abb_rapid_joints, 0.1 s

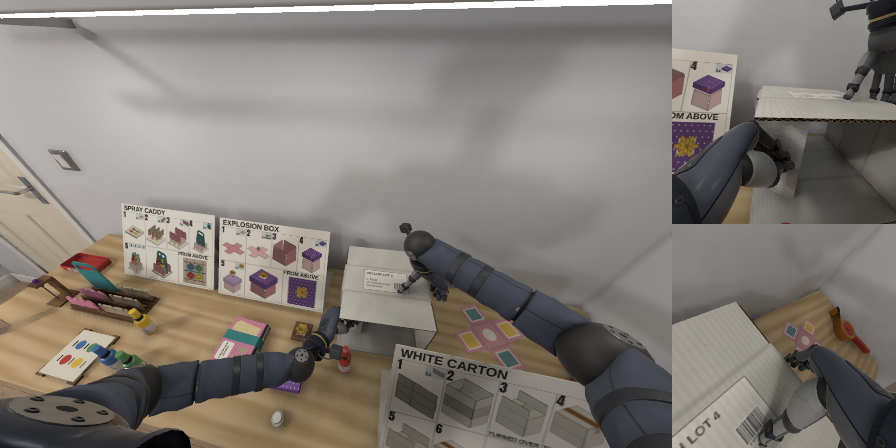R joints 65 18 -78 76 46 -100 120, 585 -109 982, -8 22 -97, 41 -88 -23, 96, tips 15 -12 123, 22 105 124, 4 106 125, -13 107 121, -28 104 102. L joints 15 37 -66 99 -51 -38 140, 482 62 891, 44 -62 -64, -90 -30 -33, 0, tips 13 -51 121, 21 -45 123, 4 -52 126, -12 -51 122, -28 -53 109. Torso joints 841. Base. Camera 123 24 1565, 75 21 -62, 27 -96 0
T_ROB_R: MoveAbsJ [65.2,18.4,-77.8,76.0,45.8,-99.6,119.7], vmax, fine, tool0;
T_ROB_R: g_MoveTo 96.0;
T_ROB_R: Set_thumb [15.2,-11.6,123.2];
T_ROB_R: Set_index [21.5,105.4,124.4];
T_ROB_R: Set_middle [4.1,106.0,125.4];
T_ROB_R: Set_ring [-12.7,106.6,121.4];
T_ROB_R: Set_little [-28.2,104.4,102.2];
T_ROB_L: MoveAbsJ [15.1,36.7,-66.3,99.3,-51.5,-37.7,140.4], vmax, fine, tool0;
T_ROB_L: g_MoveTo 0.0;
T_ROB_L: Set_thumb [12.6,-51.2,120.6];
T_ROB_L: Set_index [20.7,-44.7,122.9];
T_ROB_L: Set_middle [3.8,-52.3,125.6];
T_ROB_L: Set_ring [-12.3,-51.0,121.7];
T_ROB_L: Set_little [-27.6,-53.0,109.3];
Set_torso [841.1];
Set_base [0.0,0.0,0.0];

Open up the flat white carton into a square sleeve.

T_ROB_R: MoveAbsJ [65.6,16.9,-79.3,74.5,43.8,-101.2,120.7], vmax, fine, tool0;
T_ROB_R: g_MoveTo 74.0;
T_ROB_R: Set_thumb [35.1,17.0,126.3];
T_ROB_R: Set_index [21.4,105.0,124.7];
T_ROB_R: Set_middle [4.2,105.2,125.8];
T_ROB_R: Set_ring [-12.6,106.0,122.0];
T_ROB_R: Set_little [-28.2,104.3,102.2];
T_ROB_L: MoveAbsJ [14.6,38.1,-66.1,100.7,-50.4,-38.0,139.8], vmax, fine, tool0;
T_ROB_L: Set_thumb [18.9,-76.1,105.5];
T_ROB_L: Set_index [19.2,-31.2,115.9];
T_ROB_L: Set_middle [4.8,-41.1,119.8];
T_ROB_L: Set_ring [-12.3,-51.9,121.7];
T_ROB_L: Set_little [-27.5,-53.0,109.3];
Set_torso [840.0];
Set_base [0.1,0.0,0.0];
